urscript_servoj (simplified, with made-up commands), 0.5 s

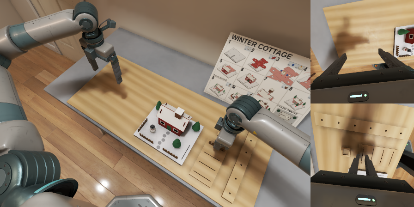R joints 92 22 -96 104 -90 84 -16, 560 -36 61, 1 0 -100, -99 -15 -1, 22. L joints 111 81 -98 117 99 -100 45, 457 488 177, 0 0 -100, 15 -99 0, 128. Torso joints 628. Base. Camera 212 -34 759, 39 38 -84, 67 -74 -2
right: servoj([1.6006, 0.3760, -1.6710, 1.8216, -1.5747, 1.4743, -0.2772])
right: rq_move(212)
left: servoj([1.9373, 1.4058, -1.7101, 2.0336, 1.7206, -1.7372, 0.7839])
left: rq_move(0)
set_torso([0.628])
set_base([0.000, 0.000, 0.0000])

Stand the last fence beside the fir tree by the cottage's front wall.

right: servoj([1.5815, 0.3732, -1.7026, 1.8145, -1.5981, 1.4430, -0.2875])
left: servoj([1.9381, 1.4057, -1.7095, 2.0334, 1.7213, -1.7383, 0.7839])
set_base([0.000, 0.000, 0.0001])
